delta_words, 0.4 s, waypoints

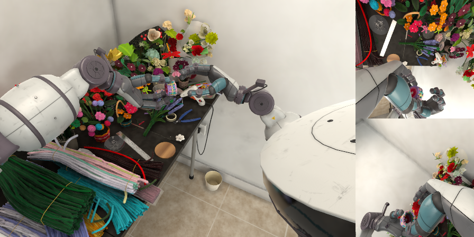R 44 484 694, -96 0 -29, -28 -21 94, 68, tips 22 14 153, 30 102 154, 6 102 155. L -31 489 672, 96 0 29, 2 -100 -8, 39, tips 21 -29 154, 30 -87 154, 6 -89 155. Camera 750, 1 68 73, 100 -1 0

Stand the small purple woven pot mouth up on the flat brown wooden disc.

R left 39 down 4 near 17 open 1t500501500i500499500m500499500 L right 0 close 3t500498500i500501500m500501500
